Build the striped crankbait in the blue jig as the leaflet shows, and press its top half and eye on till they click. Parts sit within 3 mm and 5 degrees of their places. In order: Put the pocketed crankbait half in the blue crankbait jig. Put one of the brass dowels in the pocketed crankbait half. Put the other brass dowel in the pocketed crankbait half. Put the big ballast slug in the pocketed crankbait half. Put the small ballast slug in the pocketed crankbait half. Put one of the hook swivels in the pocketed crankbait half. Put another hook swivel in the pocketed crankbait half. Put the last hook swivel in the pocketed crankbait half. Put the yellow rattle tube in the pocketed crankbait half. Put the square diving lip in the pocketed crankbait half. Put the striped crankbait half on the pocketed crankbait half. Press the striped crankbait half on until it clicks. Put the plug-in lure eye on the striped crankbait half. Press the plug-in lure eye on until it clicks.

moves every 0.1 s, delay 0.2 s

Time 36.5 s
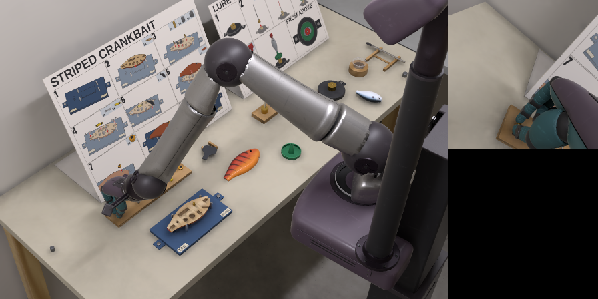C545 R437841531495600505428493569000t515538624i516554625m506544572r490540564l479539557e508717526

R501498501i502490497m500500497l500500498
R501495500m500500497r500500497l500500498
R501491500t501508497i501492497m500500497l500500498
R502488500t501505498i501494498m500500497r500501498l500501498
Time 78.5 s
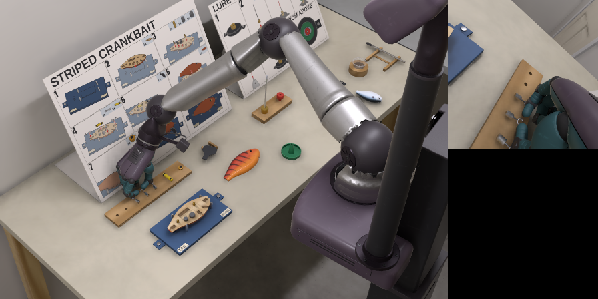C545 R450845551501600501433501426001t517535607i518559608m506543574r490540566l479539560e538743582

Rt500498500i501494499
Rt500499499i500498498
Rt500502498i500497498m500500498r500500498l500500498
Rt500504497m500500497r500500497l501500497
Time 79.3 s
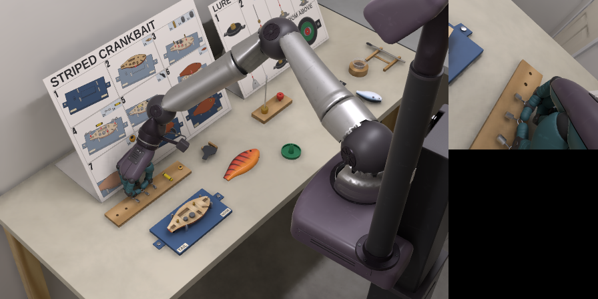C545 R450845551501600501433501426000t518535606i519554609m506543571r490540562l479539556e538743582

Rm500500497r500501497l500500498
hold
R501498500m500500497l500501498
R501494500
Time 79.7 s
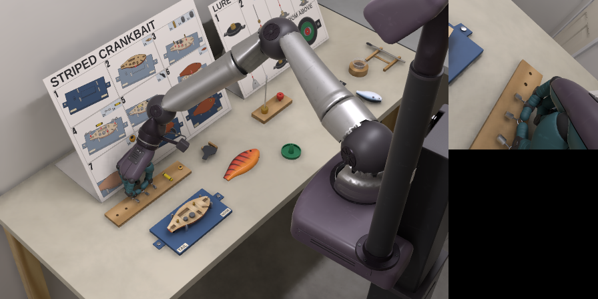C545 R450845551501600501433501426000t518535606i519554609m506544567r490541559l479540553e538743582

R502490499500503500500m500501498r500501499l500501499
R503486499500508500500
R508483499500515500500
R516481497500522500500
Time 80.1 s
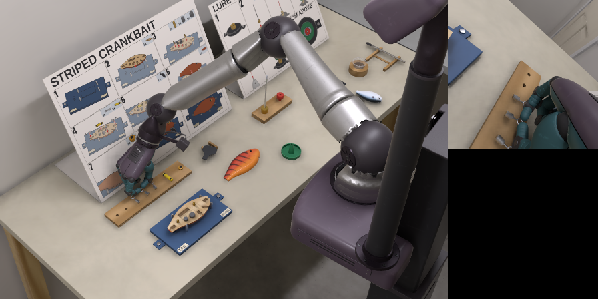C545 R450843551501600501431501428000t518535606i519554609m506544564r490542558l478541552e538741582

R524480496500528500500
R532483495500532500500
R536487495500534500500
R539491494500534500500
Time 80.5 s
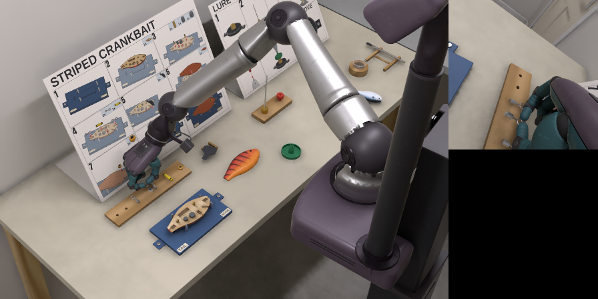C545 R456837550501600501414502449000t518535606i519554609m506544564r490542558l478541552e542726579

R539494494500534500500
R540496494500535500500
R540497495500535500500
R540498496500535500500
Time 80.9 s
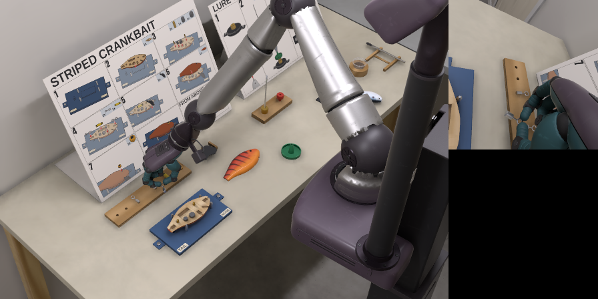C545 R468835548502600500401501484000t518535606i519554609m506544564r490542558l478541552e542710568

R540499496501535500500
R540500496501535500500
R540500495501535499500
R540501495501534499500
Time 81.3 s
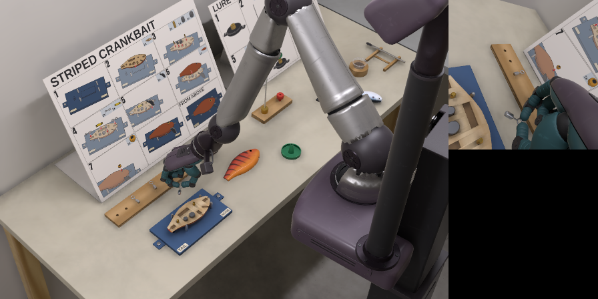C545 R480835546501600499402501522000t518535606i519554609m506544564r490542558l478541552e537701556

R537502495501532499500e487495479
R533503496501528499500e488500486
R527504497501522499500e489502491
R520505497500516499500e490504493
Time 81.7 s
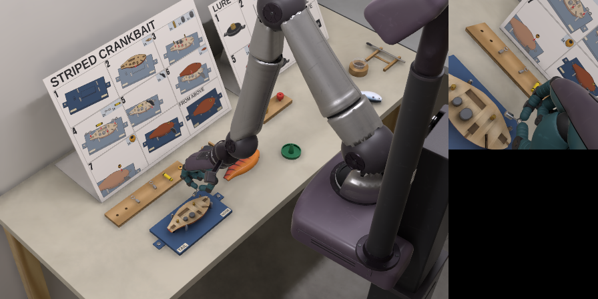C545 R491835545501600499417501555000t518535606i519554609m506544564r490542558l478541552e533699549

R514505498500511500500t500503500i501495497r500501499
R508505499500507500500
hold
R502502500
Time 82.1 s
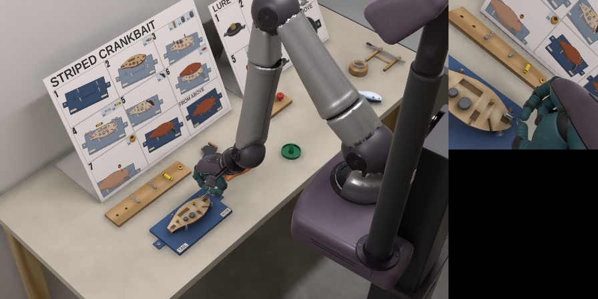C545 R496837544501600499426502567000t518535607i519553608m506544564r490542557l478541552e531700547

hold
hold
hold
R501500500501503499500t501505497
R501500501502507498500
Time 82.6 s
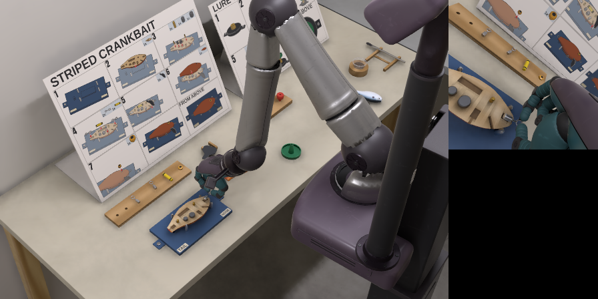C545 R497838544501600499427502568000t517534608i520553608m506544564r490543557l478541552e530701547

R501500502503509497500
R501500502504510497500
R501502501
R501503500
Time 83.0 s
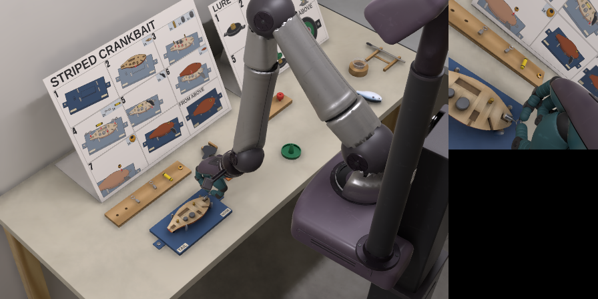C545 R497838545503600501431502573000t518535607i520553608m506544564r490543557l478541552e527700543

R501504500501502499500
R501503500
R501503500
R502503500
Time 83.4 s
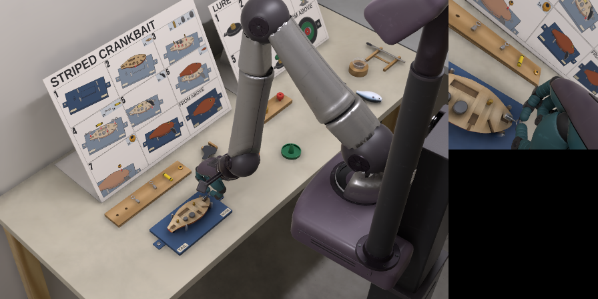C545 R497839545505600503435501576000t518535607i520553608m506544564r490543557l478541552e525702542

R502503500i500497498
R502503500
R501502501
hold
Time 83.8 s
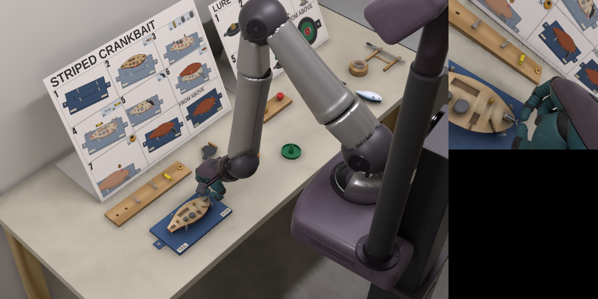C545 R497840545505600503435501576000t518535607i519553608m506544564r490543557l478541552e524703542

R501501501
hold
R501500500
hold
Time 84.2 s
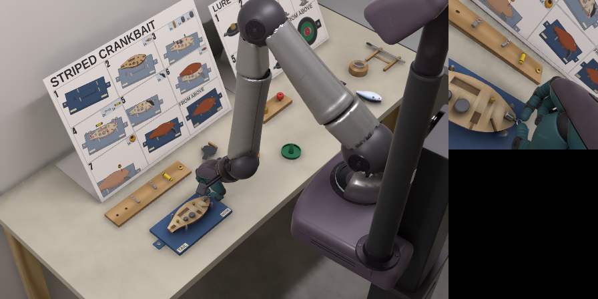C545 R497841545505600503435501576000t518535607i519553608m506544564r490543557l478541552e524703543

hold
Rt500502499i500499500
Rt500500501i500499500
Rt500498500i500502500
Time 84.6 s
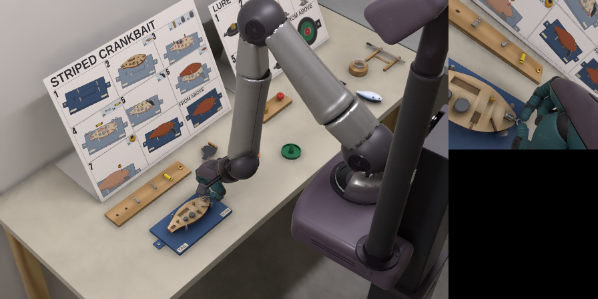C545 R497841545505600503435501576000t518535607i519553608m506544564r490543557l478541552e524703542

Rt500495501i499505499
Rt500492499i499510499m500500502r500499502l500500502
Rt500497499i499508500m500498504r500498503l500500503
Rm500499507r500497504l500500503
